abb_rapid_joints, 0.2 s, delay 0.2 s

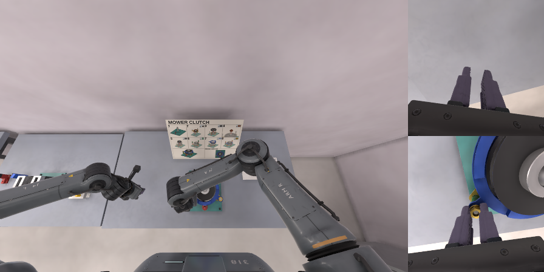R joints 63 -10 -116 97 -73 -29 19, 191 80 108, 0 0 -100, -1 -100 0, 16. L joints 75 73 -120 130 -56 -31 -72, 239 326 158, 0 0 -100, -50 -87 0, 20. Torso joints 642. Base. Head 0 67. Camera 218 0 901, 39 0 -92, 0 -100 0
T_ROB_R: MoveAbsJ [62.8,-10.0,-115.6,97.0,-73.1,-28.7,19.1], vmax, fine, tool0;
T_ROB_R: g_MoveTo 16.1;
T_ROB_L: MoveAbsJ [74.7,73.3,-119.9,130.1,-55.7,-30.6,-71.6], vmax, fine, tool0;
T_ROB_L: g_MoveTo 20.5;
Set_torso [642.2];
Set_base [0.0,0.0,0.0];
Set_head [0.0,67.0];

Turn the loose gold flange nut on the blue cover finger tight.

T_ROB_R: MoveAbsJ [61.9,-9.9,-114.9,96.4,-74.0,-29.2,66.9], vmax, fine, tool0;
T_ROB_R: g_MoveTo 0.1;
T_ROB_L: MoveAbsJ [74.6,73.2,-119.9,130.0,-55.5,-30.7,-71.7], vmax, fine, tool0;
Set_torso [643.1];
Set_base [-0.1,0.0,0.0];
